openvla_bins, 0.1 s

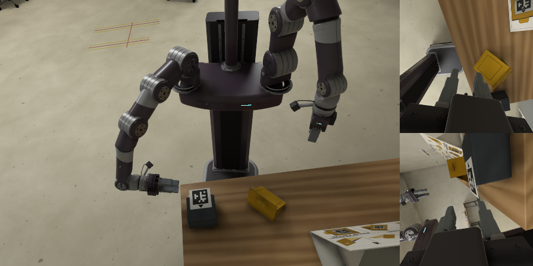R -102 230 1095, 99 11 1, -8 65 76, 42. L 408 7 921, 9 66 75, -39 71 -58, 30. Base. Camera 1075, -9 -66 -75

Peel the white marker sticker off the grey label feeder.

134 132 133 127 131 124 115 128 128 128 128 128 128 79 128 128 128
